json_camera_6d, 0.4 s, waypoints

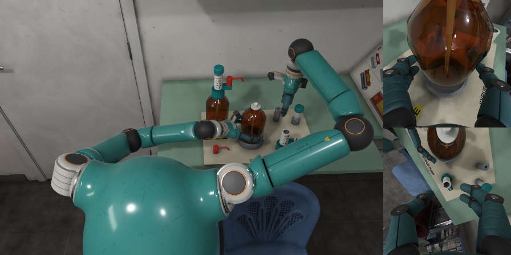R 336 -76 1120, 3 67 74, 35 -70 62, 49, tips 0 -34 145, 12 33 147, -12 33 146. L 233 6 1260, 79 -1 62, 49 62 -61, 113, tips 0 66 146, 12 -64 147, -12 -64 147. Base. Camera 1880, -3 -68 -73
{"right": {"position": [0.336, -0.076, 1.120], "rotation": [-0.935, -0.248, 0.255, 0.355, -0.701, 0.618], "gripper": 0.049, "thumb": [0.000, -0.034, 0.145], "index": [0.012, 0.033, 0.147], "middle": [-0.012, 0.033, 0.146]}, "left": {"position": [0.233, 0.006, 1.260], "rotation": [0.377, -0.783, -0.495, 0.489, 0.622, -0.612], "gripper": 0.113, "thumb": [0.000, 0.066, 0.146], "index": [0.012, -0.064, 0.147], "middle": [-0.012, -0.064, 0.147]}, "base": [0.000, 0.000, 0.000]}

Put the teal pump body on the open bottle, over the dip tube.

{"right": {"position": [0.363, -0.023, 1.161], "rotation": [-0.976, -0.137, 0.166, 0.214, -0.720, 0.660], "gripper": 0.049, "thumb": [0.000, -0.034, 0.145], "index": [0.012, 0.032, 0.146], "middle": [-0.012, 0.032, 0.146]}, "left": {"position": [0.244, 0.005, 1.270], "rotation": [0.376, -0.783, -0.495, 0.489, 0.622, -0.612], "gripper": 0.114, "thumb": [0.000, 0.066, 0.146], "index": [0.012, -0.065, 0.146], "middle": [-0.012, -0.065, 0.146]}, "base": [0.000, 0.000, 0.000]}
